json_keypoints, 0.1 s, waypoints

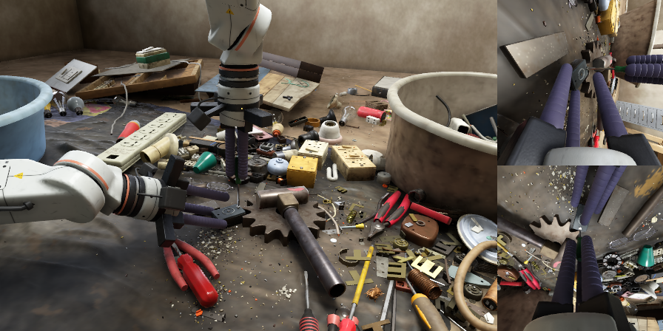R 731 -103 104, 0 0 -100, -43 90 0, 12. L 697 -77 32, 70 -56 -44, 35 -27 90, 40. Camera 186 -320 388, 85 31 -42, 35 -94 2
{"right": {"points": [730.8, -103.5, 223.9, 737.6, -117.8, 103.8, 724.0, -88.9, 103.9]}, "left": {"points": [612.4, -9.9, 85.2, 707.3, -84.8, 59.1, 686.3, -68.5, 5.2]}}

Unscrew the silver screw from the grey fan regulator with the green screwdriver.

{"right": {"points": [731.1, -103.6, 223.8, 731.5, -118.3, 103.8, 730.6, -88.8, 103.8]}, "left": {"points": [612.6, -10.9, 81.6, 705.6, -83.4, 48.8, 688.1, -70.3, 5.8]}}
